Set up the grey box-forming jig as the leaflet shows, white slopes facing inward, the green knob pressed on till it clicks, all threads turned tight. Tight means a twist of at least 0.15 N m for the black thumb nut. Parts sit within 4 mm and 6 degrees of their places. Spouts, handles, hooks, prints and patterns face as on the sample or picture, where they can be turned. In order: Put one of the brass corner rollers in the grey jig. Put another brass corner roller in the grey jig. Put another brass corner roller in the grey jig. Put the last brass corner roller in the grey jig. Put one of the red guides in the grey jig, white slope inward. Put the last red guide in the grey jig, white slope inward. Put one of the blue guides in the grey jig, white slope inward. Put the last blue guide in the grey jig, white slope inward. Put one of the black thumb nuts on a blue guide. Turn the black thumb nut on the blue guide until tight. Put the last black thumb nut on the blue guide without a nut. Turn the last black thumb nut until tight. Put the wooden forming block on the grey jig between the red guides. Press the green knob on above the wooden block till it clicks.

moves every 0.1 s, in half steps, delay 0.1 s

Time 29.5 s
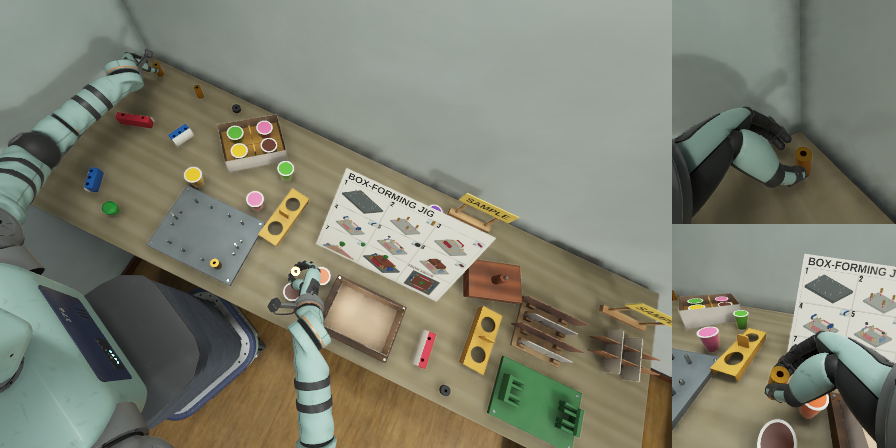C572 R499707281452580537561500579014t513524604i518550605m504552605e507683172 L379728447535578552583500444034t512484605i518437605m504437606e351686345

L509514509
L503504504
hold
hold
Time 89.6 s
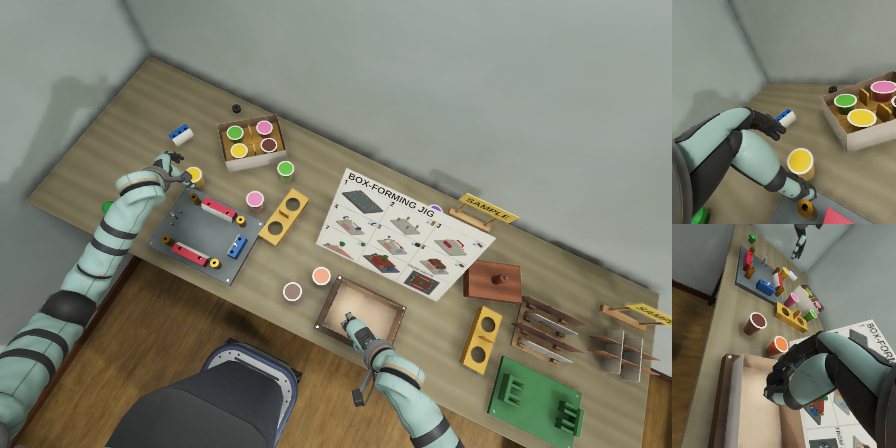C572 R532700244500600500452500588019t513522604i518552606m503554605e575644159 L425704345535592519550499413072t512503604i518418605m503419605e384687255

Rt500511498
hold
hold
R499498497 L500498496
hold
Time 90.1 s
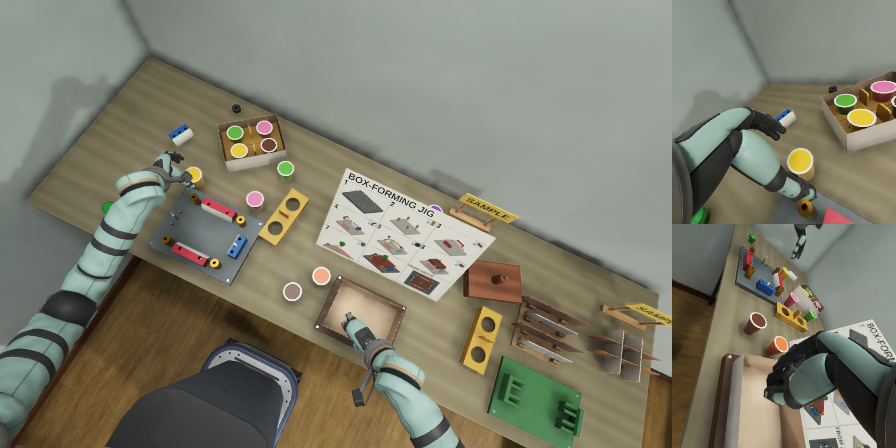C572 R532700244500600500452500588019t513521605i518552605m503554605e575644159 L425704345534592519550500413072t512503604i518418605m503419605e384688255

R499498497
hold
hold
B501501500
B506508500
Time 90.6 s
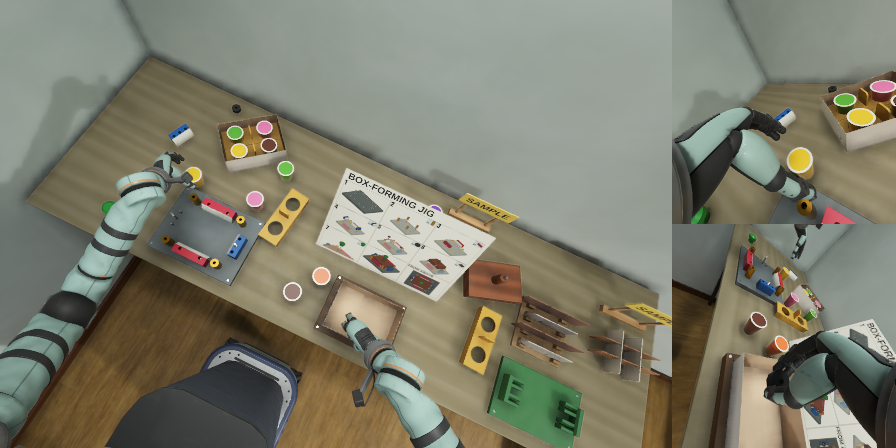C572 R532700244500600500452500588019t513521605i518552605m503554605e575644159 L426704344534592519550500413072t512503604i518418605m503419605e384688255

B515520499
R495498506 L495502506 B524532499
Rt502511497 B530539499
B532542499
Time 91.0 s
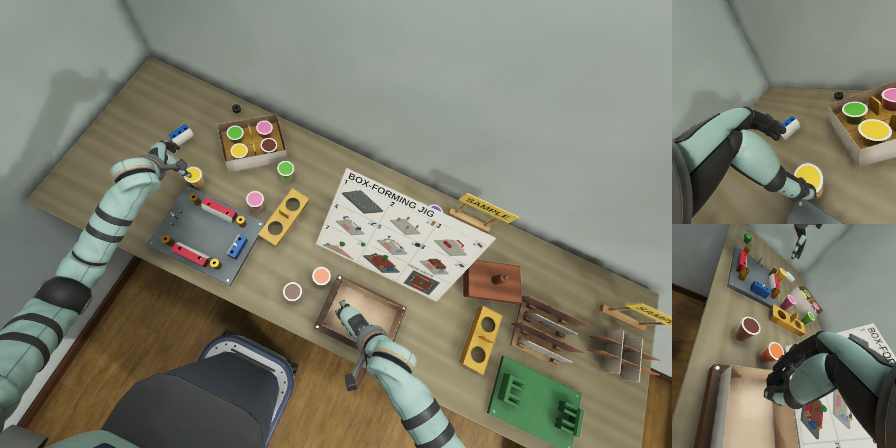C572 R526700257500600500453500588019t513521605i518552605m503554605e568645173 L419703358534592519550500413072t512503604i518418605m503419605e377687269

B530540499
B525533499
B517522499
hold
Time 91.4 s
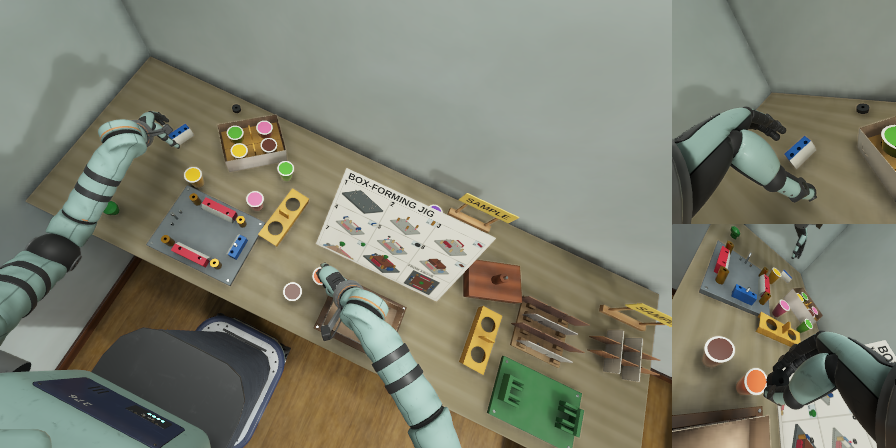C572 R516700275501600499453501588019t513521604i518552606m503554605e560644188 L410705376535592519549499413072t512503604i518418605m503419605e369688285

hold
hold
hold
hold
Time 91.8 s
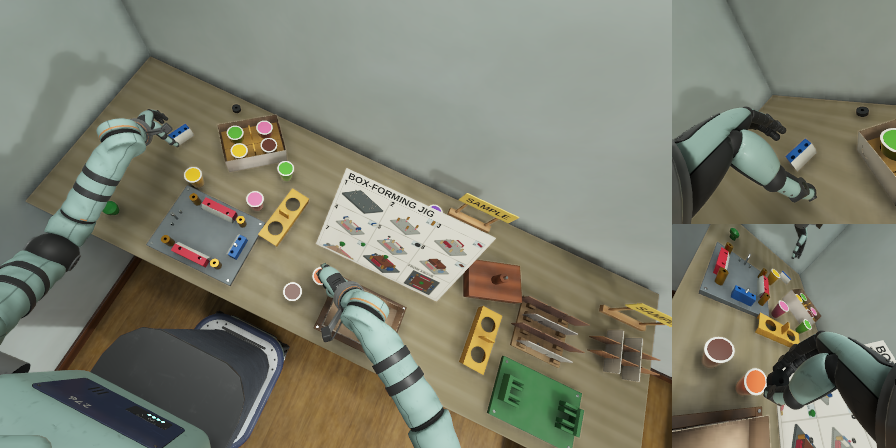C572 R518700272500600500453500588019t513521604i518552606m503554605e560644188 L411703373534592520549500413072t512503604i518418605m503419605e369688285

hold
hold
hold
hold
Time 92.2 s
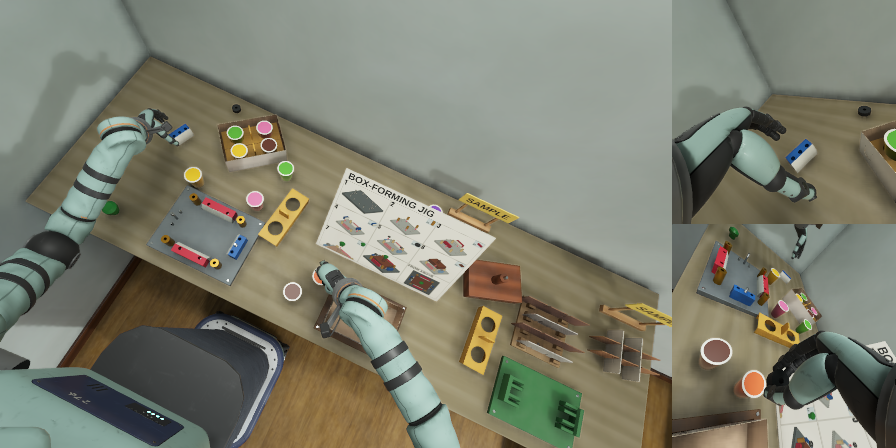C572 R517700274500600500453501588019t513521604i518552606m503554605e560644188 L411704375535592519549499413072t512503604i518418605m503419605e369688285

hold
L496504503501498498500t500497500i500503500m500503500
L492516507503494495500t500491500i500509500m500508500
L483530511507490490500t500488500i500512500m500512500
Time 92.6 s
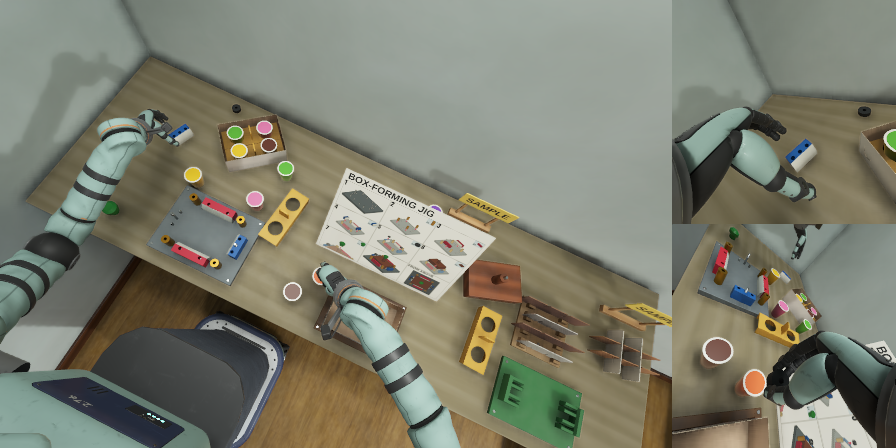C572 R517701273500600500453500588019t513521604i518552606m503554605e560644188 L410706375536591521551499414066t512500604i518422605m503422605e369688285

L477544518509486487500t500488500i500512500m500512500
L473554522513482484500t500496500i500502500m500501500
L469560525514480482500i500501500m500501500
L471556526514480482500t501500500i500501500m500501500
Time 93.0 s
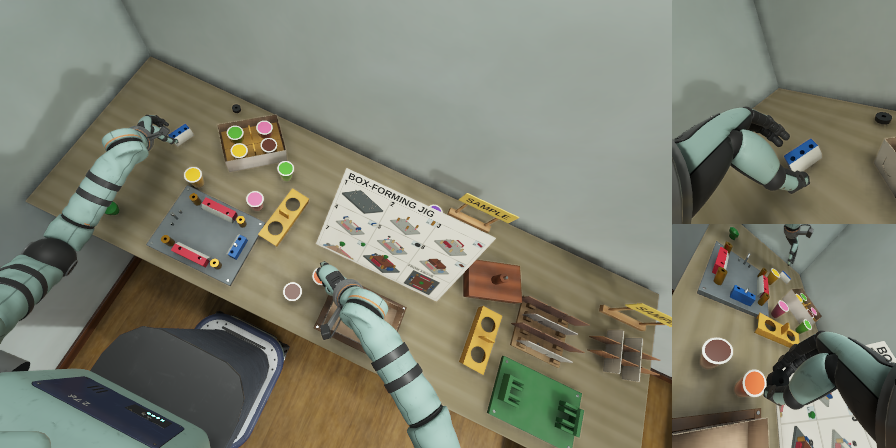C572 R517700273500600500453500588019t513521604i518552606m503554605e560644188 L405717381543584533561500421049t512491604i518430605m503429605e367690282

L474548520514484487500t501493500i500506500m500504500
L482534513509488491500t500498500i500502500m500502500
L490520506505492494500t500496500i500502500m500502500
L497508501t499500500i500499500
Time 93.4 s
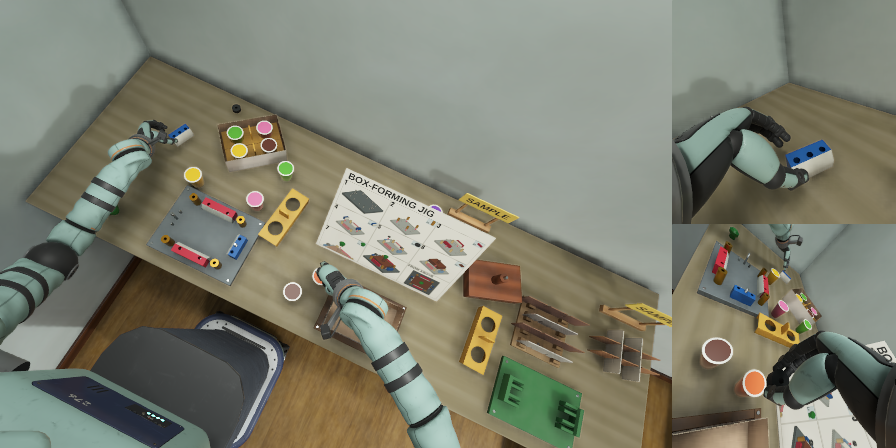C572 R517700274500600500453500588019t513521604i518552606m503554605e560644188 L401726385545578542569500427042t513488605i518434605m503432605e368691280

L498500499
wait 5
L498496499
hold
hold
hold
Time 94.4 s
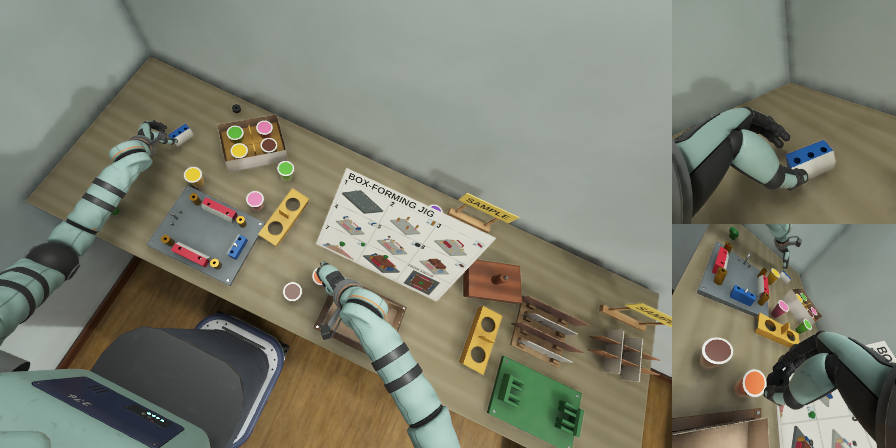C572 R517700273500600500453500588019t513521604i518552606m503554605e560644188 L401726385545578543569500427042t512488605i518433605m503433605e368691281

L504502502
L506510505
L511518510
L515524515503498499500
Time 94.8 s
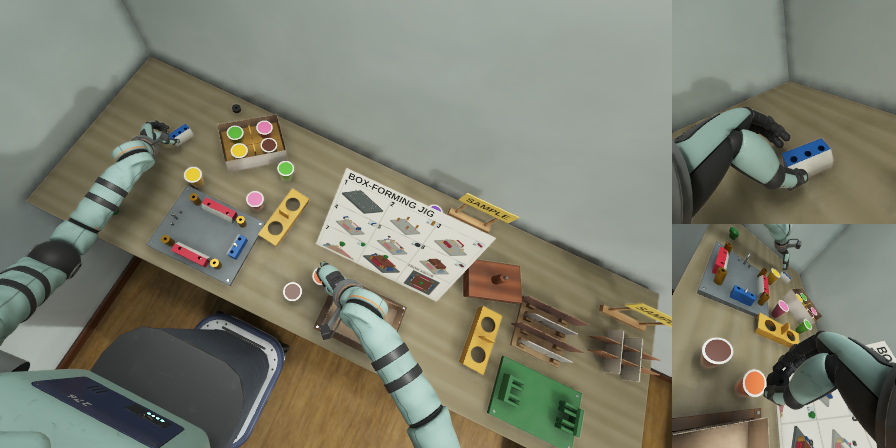C572 R517700273500600500453500588019t513521604i518552606m503554605e560644188 L403729387545578543569500427042t512488605i518433605m503433605e370691282

L515524515
L512520511500500500500
L510514507
L506508505
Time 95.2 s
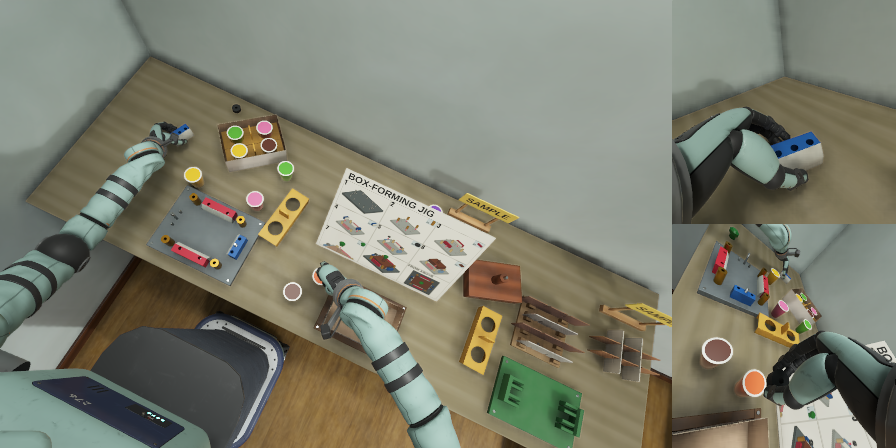C572 R517700274500600500453500588019t513521604i518552606m503554605e560644188 L406734390545578543569500428042t512488605i518433605m503433605e375688285

L502502501
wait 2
Rt502513497i499491497 Lt500497500i500503500m500503500
Rt502514496i499490496 Lt500495500i500505500m500505500
Rm501496498 Li500505500m500505500
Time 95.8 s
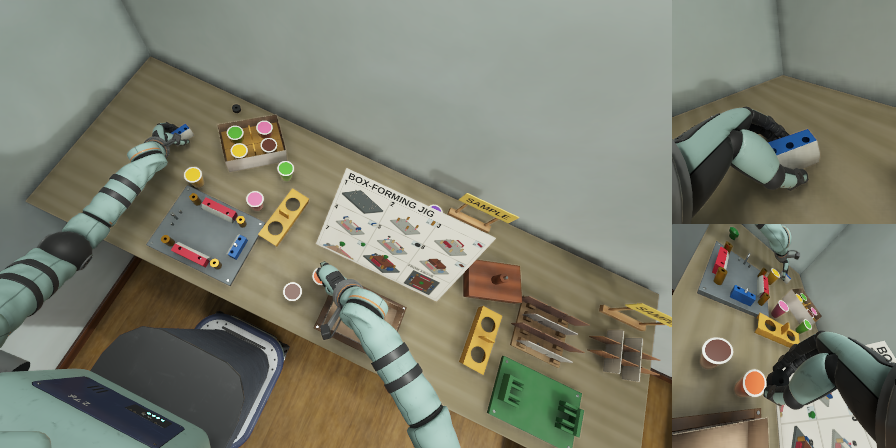C572 R517700273500600500453500588019t513522604i518552605m503554605e560644188 L406735390545578543569500428039t512486605i518435605m503435605e375688286

Lt500496500i500505500m500505500
Lt500496500i500505500m500505500
Rm500497499 Lt500496500i500505500m500505500
Lt500495500i500505500m500505500
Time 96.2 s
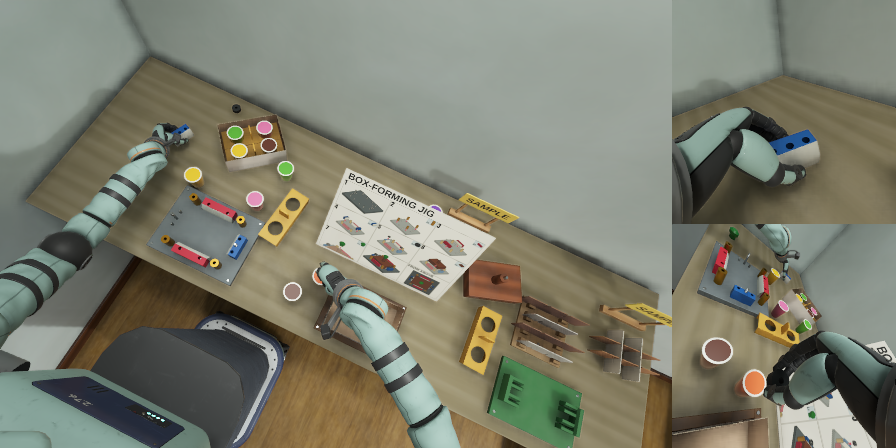C572 R517700274500600500453500588019t513522604i518552605m504554605e560644188 L406735390545578543569500428028t513482605i517441605m503441605e375688286

Lt500496499i500502499m500501499
Lt501488497i500506498m500503498
Lt502481495i500511497m500505498
R496498498 Lt502480494i500513497m500507498
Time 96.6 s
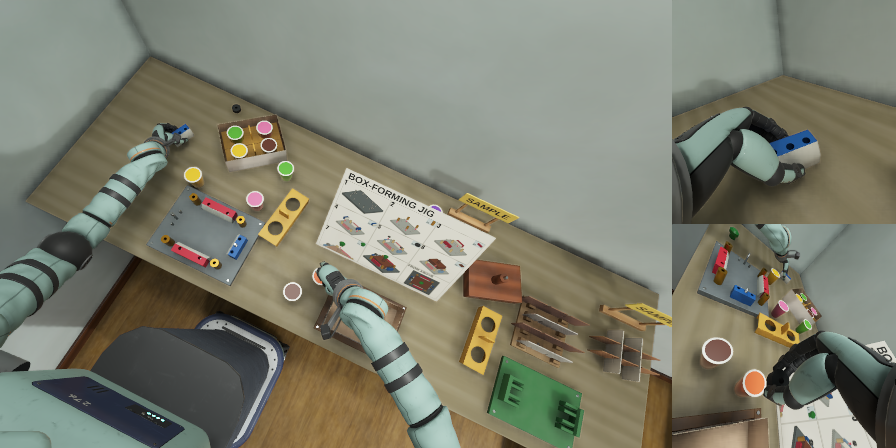C572 R517700274500600500453500588019t513522604i518552605m504554605e560644188 L406735390545578543569500428025t513480604i518442605m503442605e375688286

R489500503500496500500 L499490497t502480494i499514496m500508498
R478504509500490500500 L498482495
R460510517500482500500 L499468484500496500500e488508489
R441516526500474500500 L502452470500494500500
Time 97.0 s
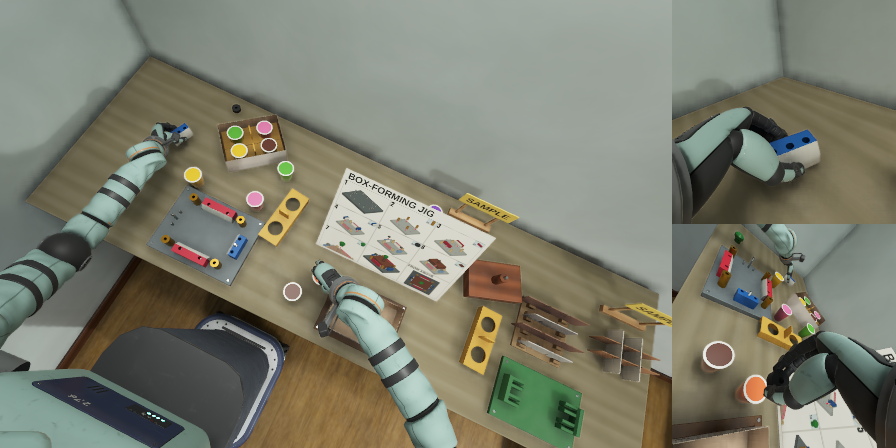C572 R512702276500600500446500584019t513522604i518552605m504554605e559647193 L406731389545578544570500429024t513480604i517443605m503443605e374689284

R428518530500468500500 L505440451500492500500
R422518534501464498500 L508434432500488500500
R421520536502464501500t502515496i499489496m500496499 L509436417500486500500
R421518536502464501500t502517495i499488496m500495499 L509444408500484500500
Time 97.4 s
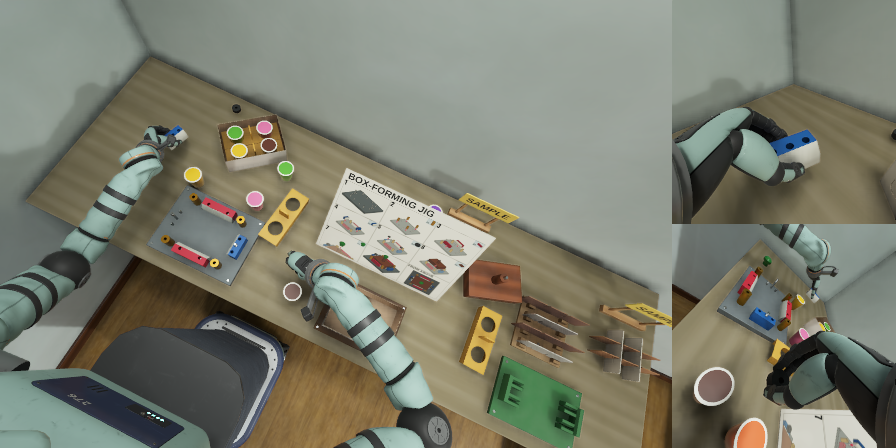C572 R496707284500600499426500568019t513522604i518552605m504554605e553655208 L408718375541578548576500435024t513480604i517443605m503443605e373697273

R419518535500464500500t502519494i499487495m500495498 L510456402500484500500e512534438
R420520533500466500500t502520494i499486495m500494498 L510468397500484500500e490524445
R426518534502468501500 L511478395500486500500e481520450
R435516530503470499500 L512488394500486500500e487518446
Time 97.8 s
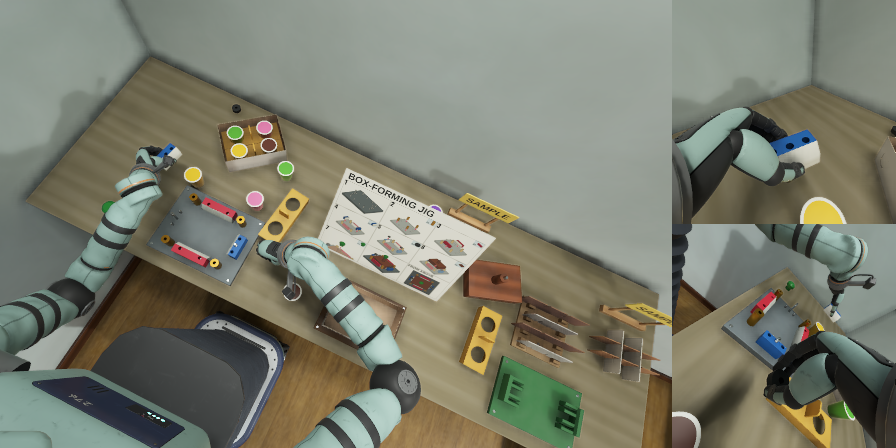C572 R479712292500600499411500546018t513522604i519551605m503554605e542661225 L410711353535578552583500444024t513480604i517443605m503443605e372703260

R454512519501480498500 L510502393500484500500e492518442
R472506510500488500500 L512510394500484500500e501518433
R487502503502494501500 L513518401498486499500t500480494e510516429
Rt501514497i498491497m501497499 L513522414498488499500
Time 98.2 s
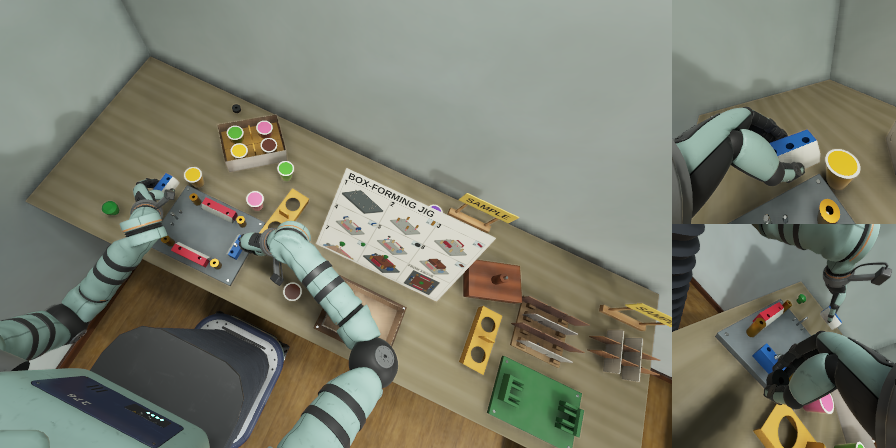C572 R472715296500600500406501535018t513522604i519551605m503554605e536663231 L411713331530577556589500454024t513480604i517443605m503443605e372707245

L510520438499492502500
L504514462499494502500
Rt502514496 L500508482
hold
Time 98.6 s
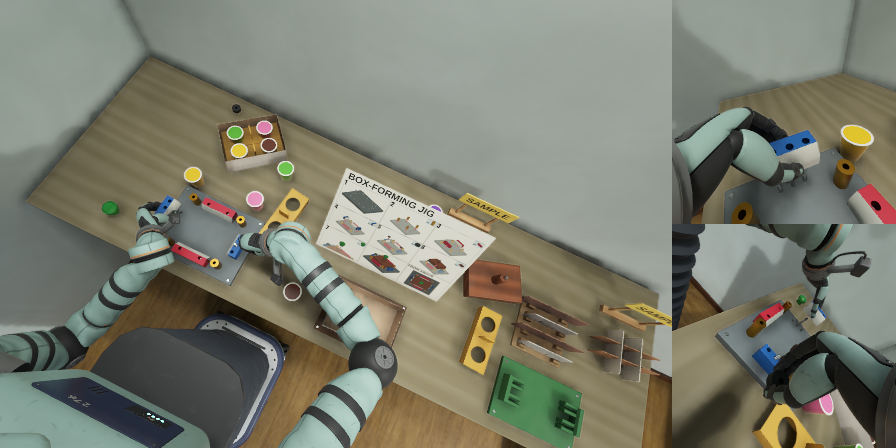C572 R472715295500600500406500535019t513522605i517552605m504554605e536663231 L412717322526578557591500458024t512480604i517443605m503442605e373708237

hold
hold
R499496497
L500498500
L500502500498500499500
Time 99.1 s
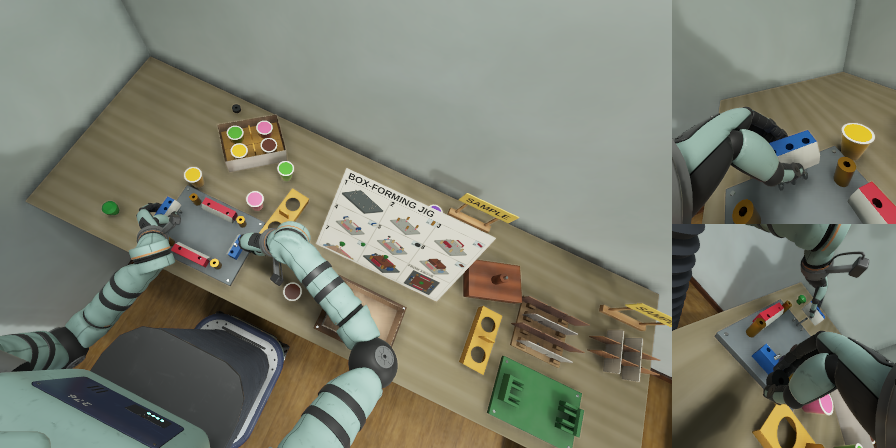C572 R472714295500600500406500535019t514522605i517552605m504554605e536663231 L412717322526578557591500458024t512480604i517443605m503442605e373708237

L500506500
L500506500
L498508499
L499508497
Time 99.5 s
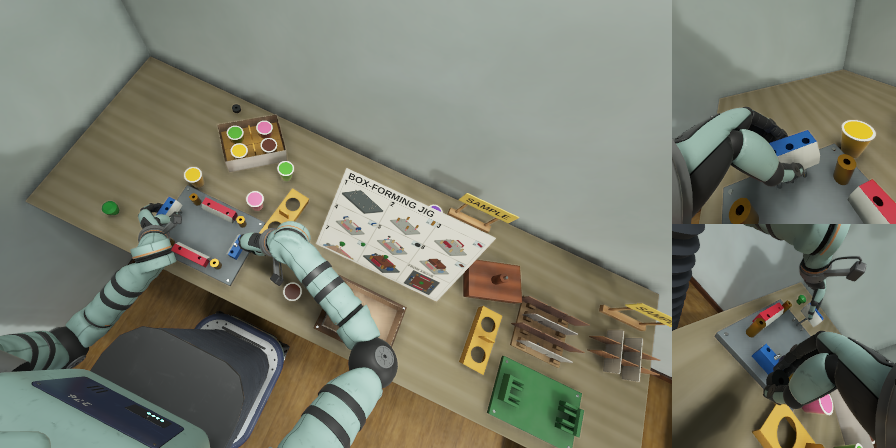C572 R472715295500600500406500535019t514522605i517552605m504554605e536663231 L413719322526578556591500458024t512480604i517443605m503442605e373708237

L499508497
L499508497
L499508497
L498508499
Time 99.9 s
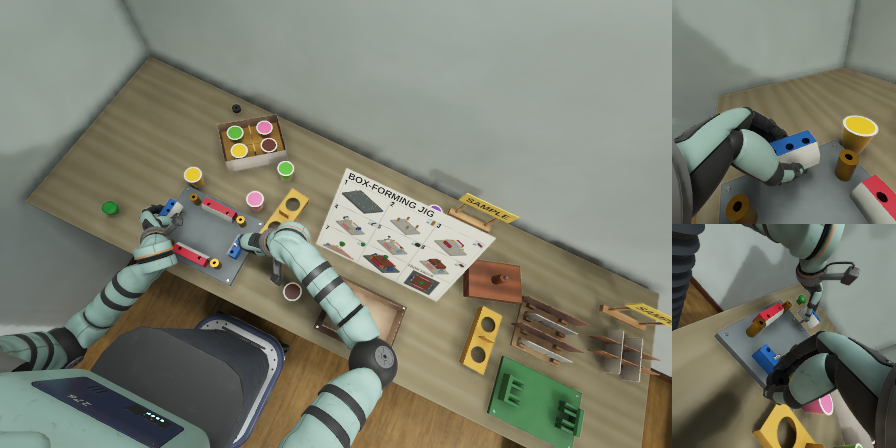C572 R472714295500600500406500535019t514522605i517552605m504554605e536663231 L413721322526578556591500458024t512480604i517443605m503442605e372708236

L498508499
L499508497e490498506
Rt500514496 L499508497e490498506
L498508499
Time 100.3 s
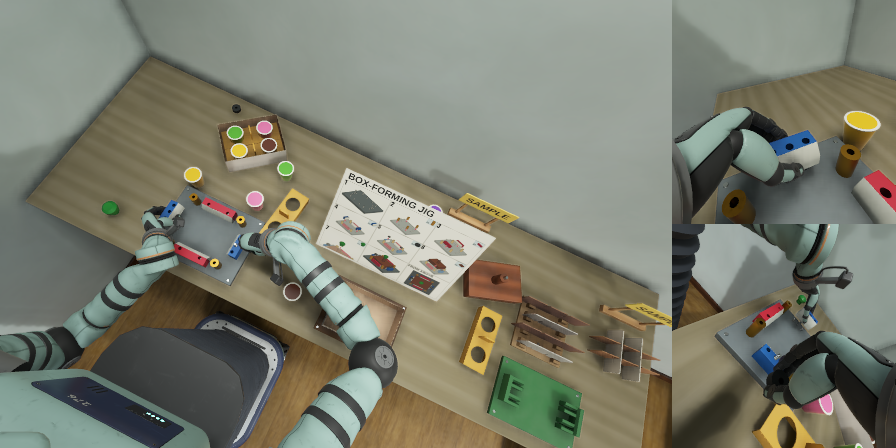C572 R472714295500600500406500535019t513522605i517552605m504554605e536663231 L412724322526578556591500458024t512480604i517443605m503442605e370708237

L501508498
L501508498
L499508497
L499508497t503480494m501508497
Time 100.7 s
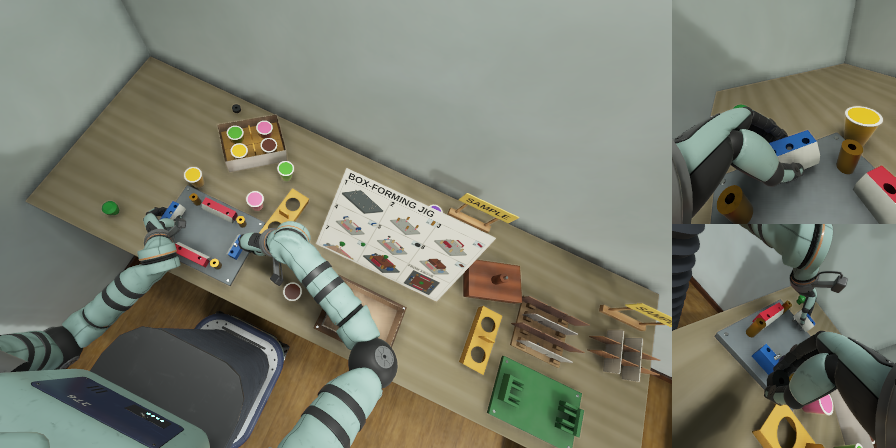C572 R472715295500600500406500535019t512522604i517552605m504555605e536663231 L413726322526578556591500458024t512480604i517443605m503442605e370708237

L498508499
L498510499
L501510498
L501508498
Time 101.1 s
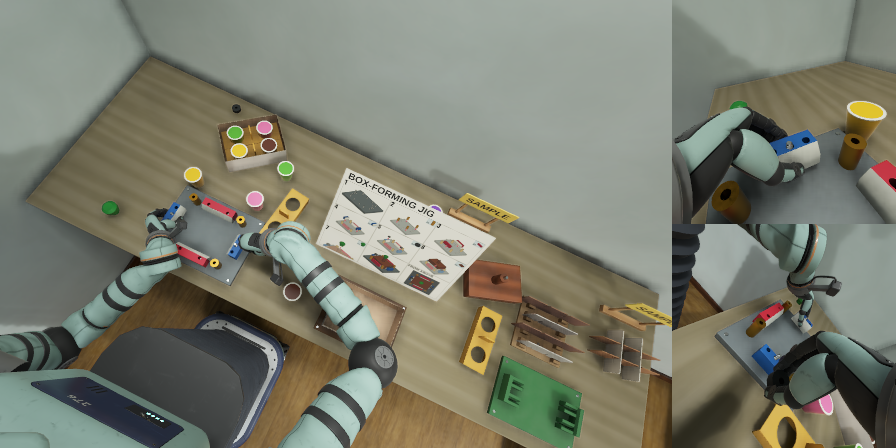C572 R472714295500600500406500535019t512522604i517552605m504555605e536663231 L413729322526578556591500458024t513480604i517443605m504443605e369708237

L499506497
L499506497
hold
hold
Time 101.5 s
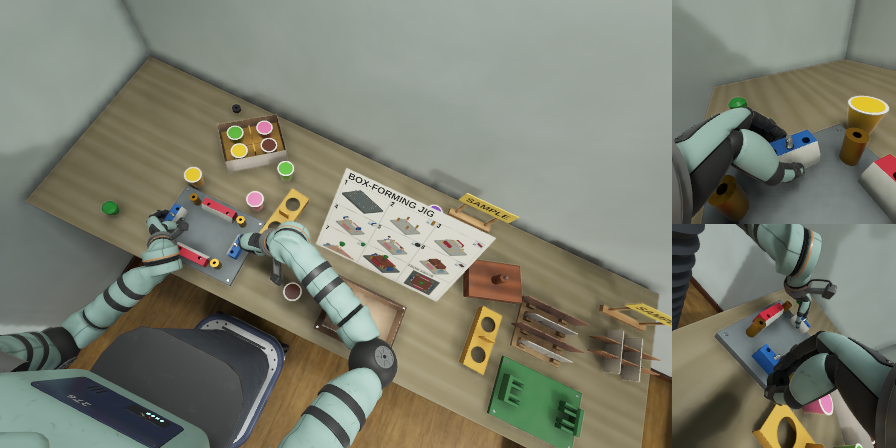C572 R472714295500600500406500535019t512522604i517552605m504555605e536663231 L413731322526578557591500458024t513480604i517443605m504443605e369708236

L500498500500502500500t501483495i500511497m500506498
Rt503513497i500491497 Lt500493498i500505499m500503499
L498498499501502498500t500501500i500499500m500499500
Rt502512497m500496499 L498498499501502498500t500501500m500499500
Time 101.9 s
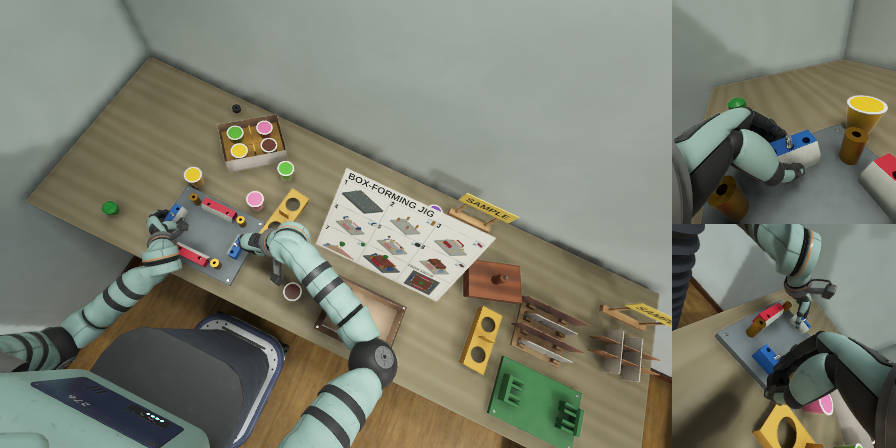C572 R472714295500600500406500535019t513522605i518552605m504555605e536663231 L413731322528578556590499457026t513481604i517442605m504442605e368708237

Ri500492497 L500498500500504500500t500501500i500498500m500498500
R498498499m500497499 Lt500501500i500498500m500498500
R490498502500498500500 L499492497t500504500i500495500m500495500
R482500504500494500500 L499484497t500505500i500495500m500493500
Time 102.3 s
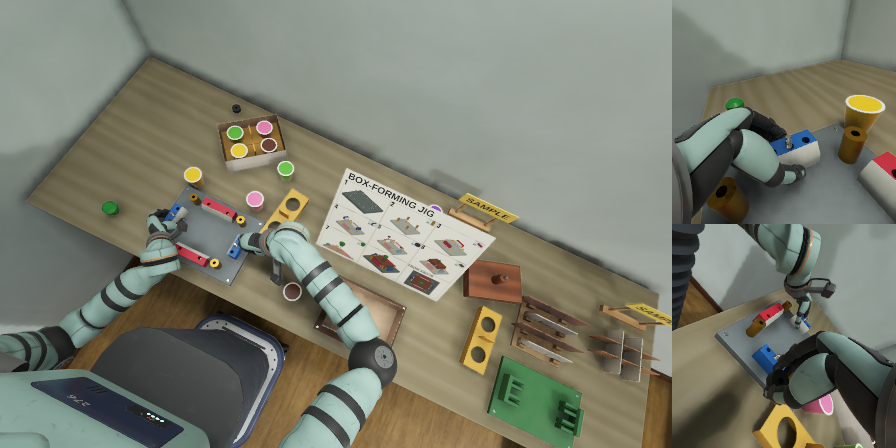C572 R471715296500600500406500535019t513522605i519552605m504554605e535663231 L413730322528578556589500455031t513483604i517439605m504439605e367708237

R468502510500488500500 L498474499t500504500m500495500
R454506515500484500500 L498464499t500502500m500498500e505500507
R449508516500482500500 L496458500
R451506517500484500500t501514496i499491497m500496498 L489454503500498500500
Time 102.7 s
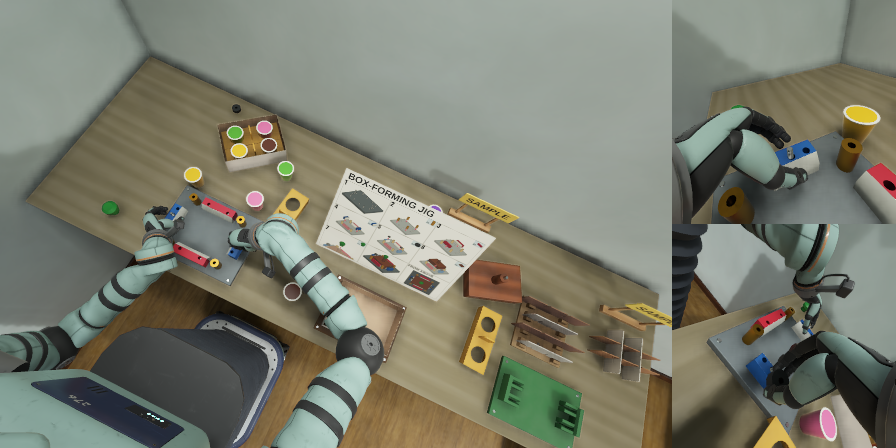C572 R463717299500600500403500524019t513522605i519552605m504555605e528664238 L412724322529578556589499455039t512487604i517435605m504435605e368708237

R462504512500488500500t502515496i499490497 L474450511500496500500
R477504506502492501500t502516495m500495498 L456450520502496501500
Rt501513496i499491497m500496498 L440454525e476496519
R498498499t501511497i499492497m500497499 L432462528e466494523
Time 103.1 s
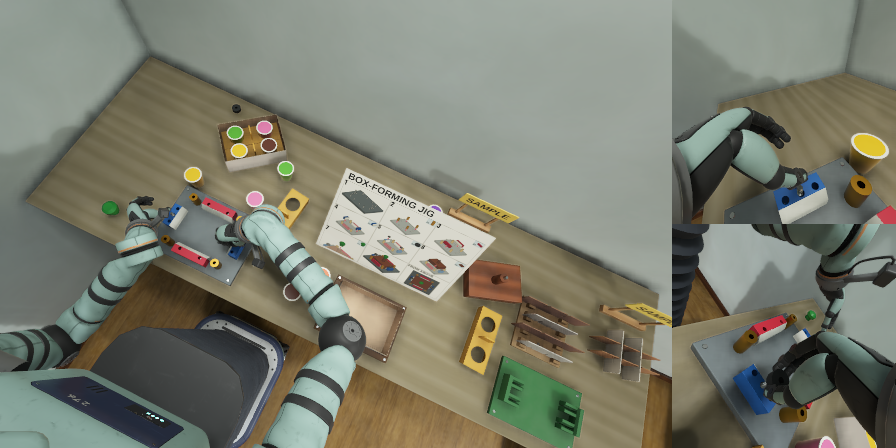C572 R457718301500600500402500517019t514522604i519552605m504554605e522665241 L403714327527578556590499457039t512487604i517435605m504435605e367707239

L445474523500498500500e473494518
L465484516
Ri499493498 L483492507
hold
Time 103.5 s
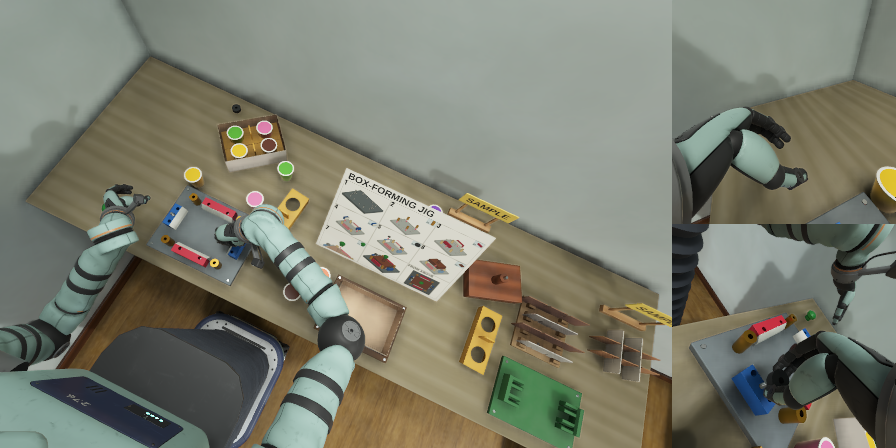C572 R457718302500600500402500518019t513522604i518552605m503555605e522665241 L394710331527578556591499458039t512487604i517435605m504435605e363706241

hold
hold
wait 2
L502498496
hold
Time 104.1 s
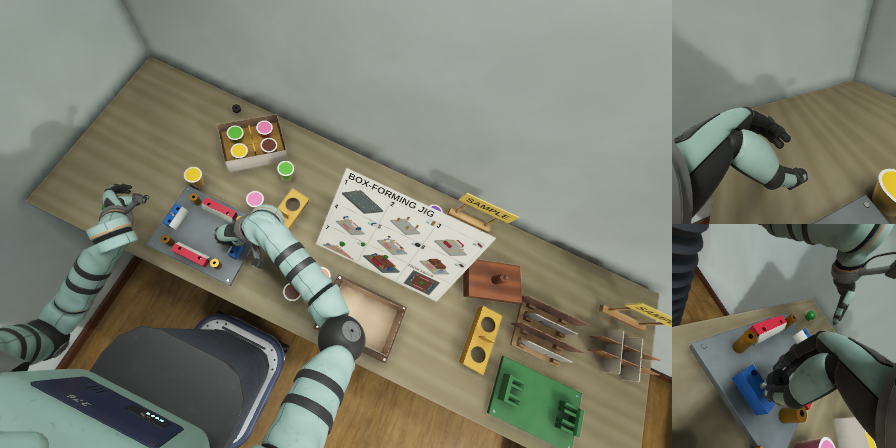C572 R457718301500600500402500518019t513522604i518552605m503555605e522665241 L394710331527578556591499458039t512487604i517435605m504435605e363707241

hold
hold
R499498497
R500500496497500501500
R500504496496500503500
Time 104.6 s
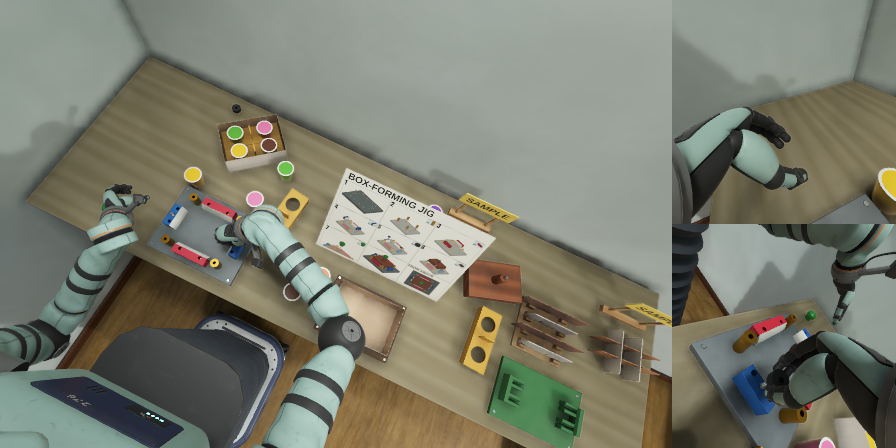C572 R457718301500600499402500518019t513522604i518552605m503555605e522665241 L395710331527578556591499458039t512487604i517435605m504435605e363707241

R500506496
R500508496
R499508497
R501508498
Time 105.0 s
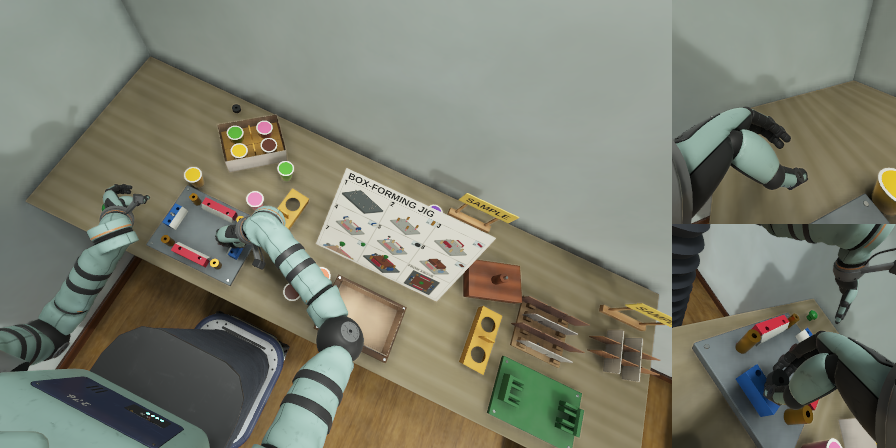C572 R457720301499600498402499518019t513522604i518552605m503555605e521667241 L395710331527578556591499458039t512487604i517435605m504435605e363707241

R501508498
R501508498
R501508498
R499508497
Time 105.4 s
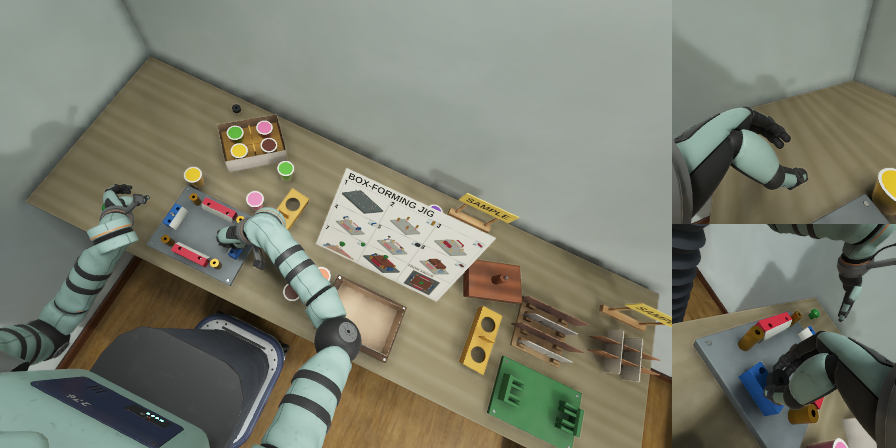C572 R457723301499600498402499518019t514522604i518553605m503555605e520668240 L395710331527578556591499458039t512487604i517435605m504435605e363707241

R501506498t501512497i499491497
Rt501514497i499490497m500496499
Rt501515496i499489496
R500498500m500495498
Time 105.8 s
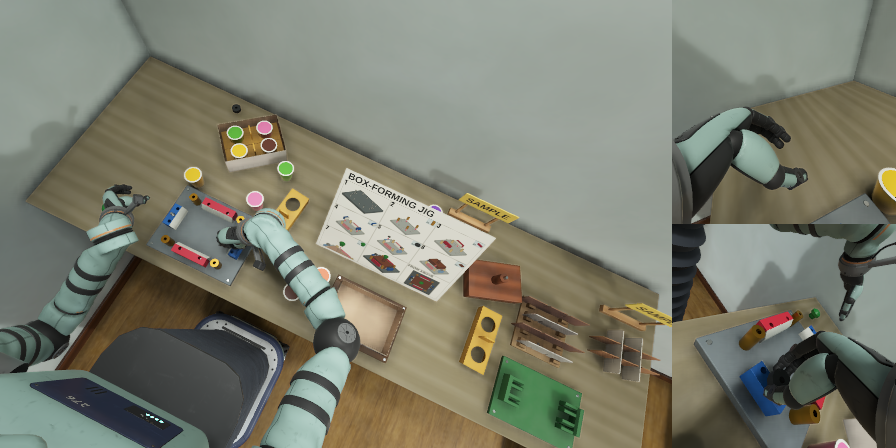C572 R457723301499600499402499518019t514522604i518552605m503554605e520668240 L395710331527578557591499458039t512487604i517435605m504435605e363707241

hold
Rt501516496
hold
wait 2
R500500500499538497500
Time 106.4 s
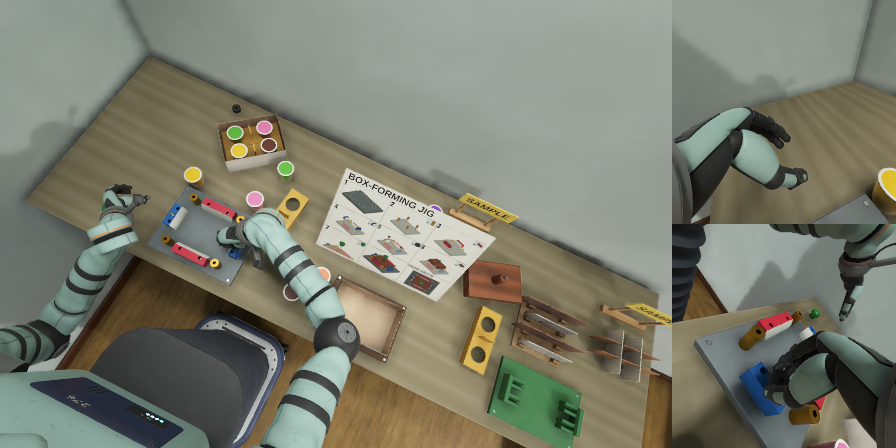C572 R457723301499600498402499518019t514522604i518552605m503554605e520668241 L395710331527578557591499458039t512487604i517435605m504435605e363707241

R500500500499578497500
R501500498498590499500e529508474
R501500498498592499500
R500500500499592497500
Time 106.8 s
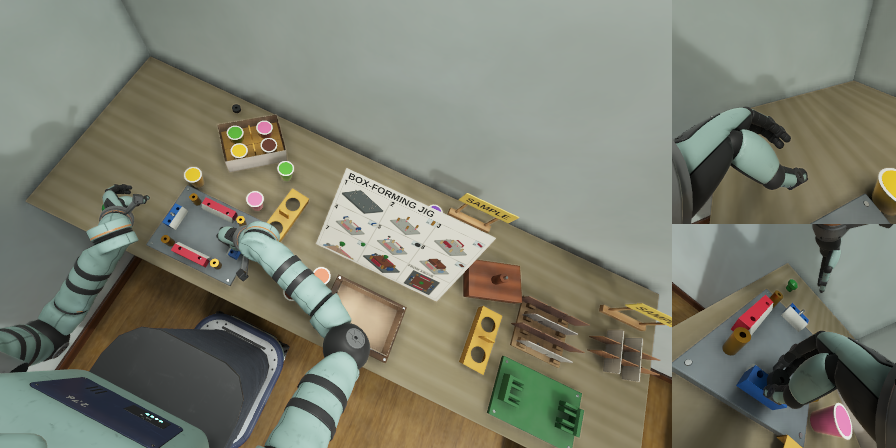C572 R456723301500600497425502566019t513522604i518552605m503555605e525670236 L394710331527578556591499458039t512487604i517435605m504435605e363707241

R500500500501592498500
R500500500501594498500
R500500500501594498500
R502500501501594498500
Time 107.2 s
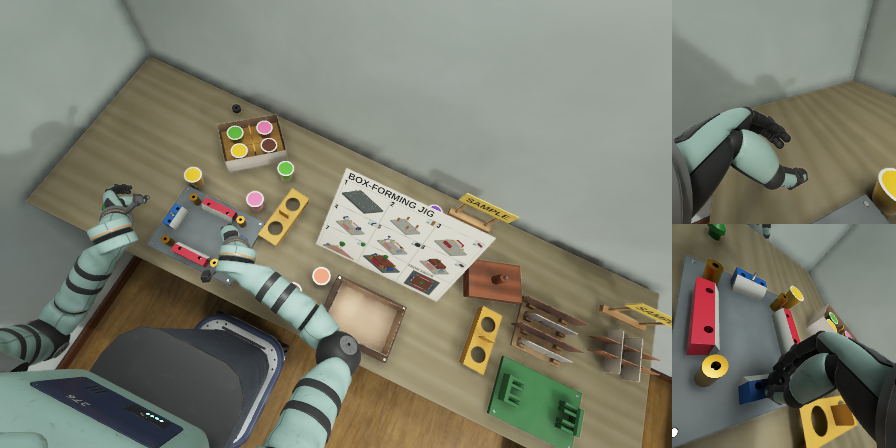C572 R456723302499600497485503599019t513522604i518552605m503555605e517680233 L395710331527578556591499458039t512487604i517435605m504435605e363707241

R503500499499586497500
R501498498501554498500
R502500496501520498500
hold
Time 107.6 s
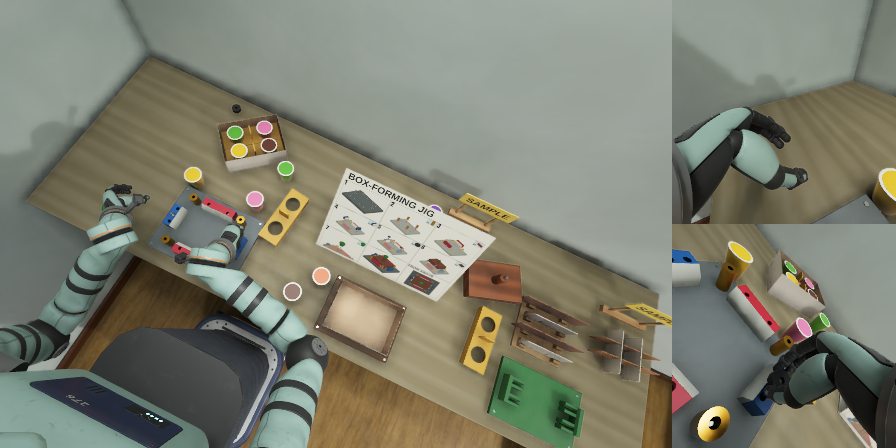C572 R456723302498600498534502594019t513522604i518552605m503555605e505687232 L394711331527578556591499458039t512487604i517435605m504435605e363707241

hold
R501496498
hold
R502498496
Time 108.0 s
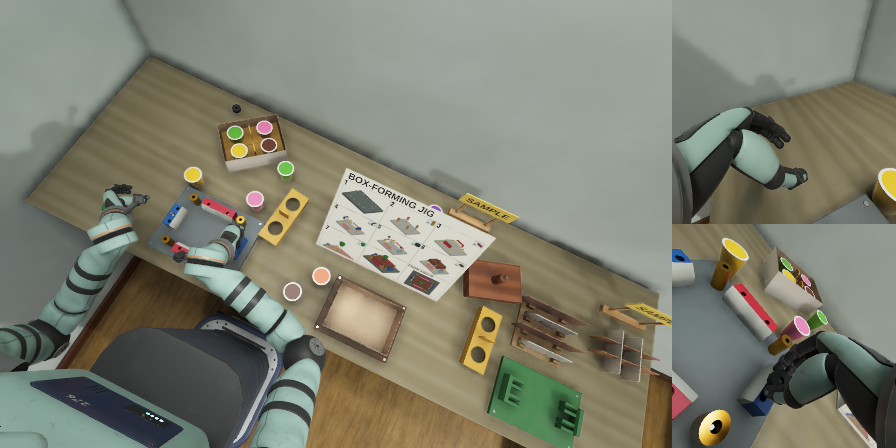C572 R456723302499600498534502594019t513522605i518552605m503555605e505687232 L394710331527578556591499458039t512487604i517435605m504435605e363707241

hold
R501496498
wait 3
Rt501515496i499490497m500496499
Rt500507499i500495499m500498500
Rt500499500i500501500m500500499
Rm500501500
Rt500499500i500502500m500502500
Rt500499500i500502500m500502500
Rt500497500i500503500m500503500
Rt500496500i500506500m500504500
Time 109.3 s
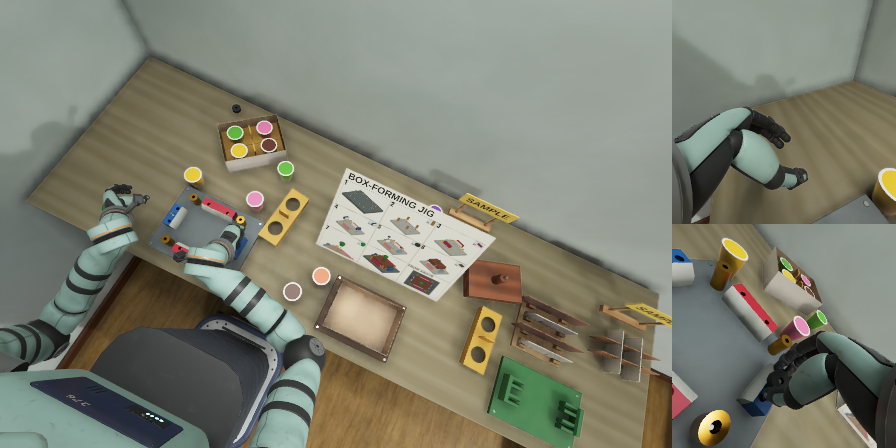C572 R456723302499600498534502594025t513519605i518555605m503557605e505687232 L395710331527578556591499458039t512487604i517435605m504435605e363707241

Rt500497500i500506500
Rt500499500
Ri499502500m501501500
R487498500500496500500
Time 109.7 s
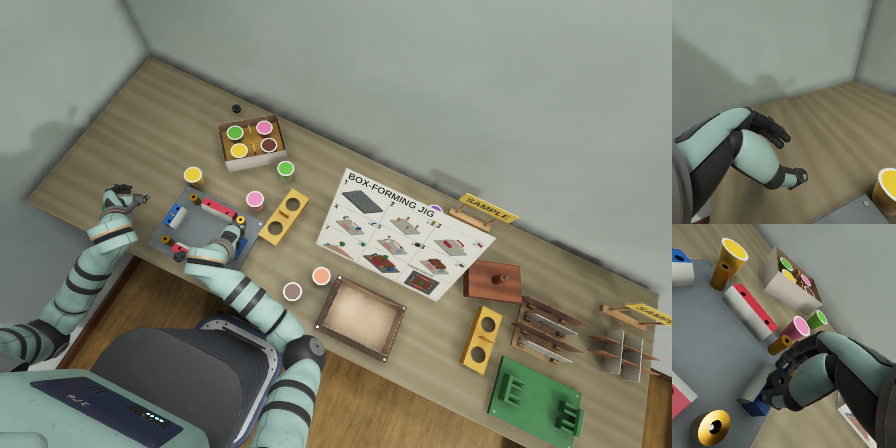C572 R456723302499600498534502594032t512517605i518561605m503561605e505687232 L395710331527578556591499458039t512487604i517435605m504435605e363707241

R467500503500488500500
R476500494500484500500m500501500
R506498476502484501500
R539496473502484501500
